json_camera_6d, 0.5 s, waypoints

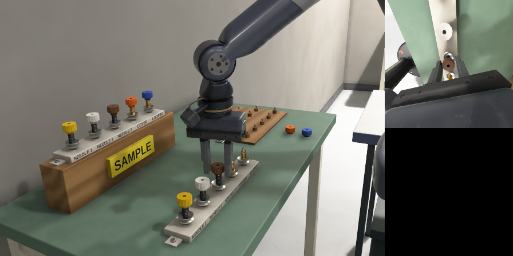R 52 83 766, 5 94 35, -94 -7 33, 33. Base. Camera 410, -5 -94 -35
{"arm": {"position": [0.052, 0.083, 0.766], "rotation": [-0.333, 0.346, -0.877, -0.941, -0.070, 0.330], "gripper": 0.033}, "base": [0.000, 0.000, 0.000]}

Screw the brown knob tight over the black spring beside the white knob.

{"arm": {"position": [0.052, 0.083, 0.766], "rotation": [0.610, 0.249, -0.753, -0.791, 0.248, -0.559], "gripper": 0.033}, "base": [0.000, 0.000, 0.000]}
